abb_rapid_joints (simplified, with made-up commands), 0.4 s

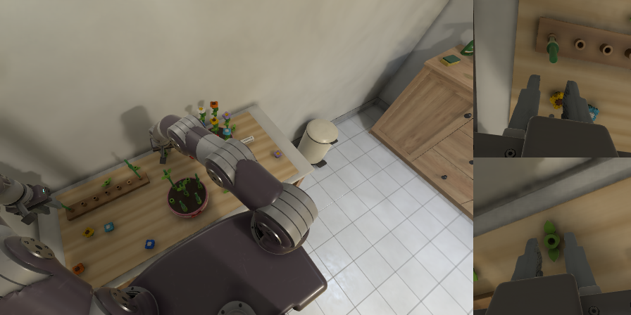R joints -16 82 8 46 -5 23 32, 653 -28 58, 36 7 -93, -18 -97 -14, 28. L joints 25 56 18 61 3 41 -27, 544 403 157, 8 -1 -100, 0 -100 1, 28. Torso joints 827. Base. Camera 4 -32 888, 45 -27 -85, -51 -86 0
T_ROB_R: MoveAbsJ [-15.8,82.4,7.5,45.8,-4.9,22.9,31.6], v10, fine, tool0;
T_ROB_R: g_MoveTo 27.7;
T_ROB_L: MoveAbsJ [24.8,55.8,18.4,60.8,3.4,40.6,-27.3], v10, fine, tool0;
T_ROB_L: g_MoveTo 27.7;
Set_torso [827.3];
Set_base [0.0,0.0,0.0];

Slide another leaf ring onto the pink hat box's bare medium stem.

T_ROB_L: MoveAbsJ [25.4,57.7,17.5,58.7,3.1,41.4,-27.5], v30, fine, tool0;
Set_base [-0.1,0.1,0.0];
